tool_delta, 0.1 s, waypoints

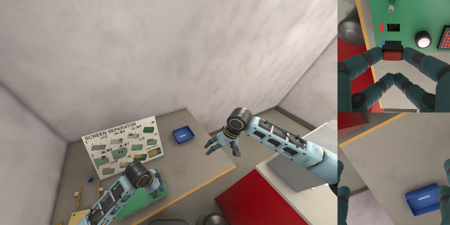R 257 519 283, 0 100 0, -100 0 0, 112, tips 19 -66 131, 19 66 131, -19 66 131, -19 -66 131. L -54 641 163, 26 96 9, -40 2 92, 18, tips 19 16 130, 19 -18 131, -19 -4 131, -19 6 131. Base. Head 0 43. Camera 785, 0 68 73, 100 0 0

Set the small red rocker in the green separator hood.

R500500500500500500500t500500500i500500500m500500500r500500500 L507500524500500500485t500485494i500524488m500525484r500474485 B500500500 E499499
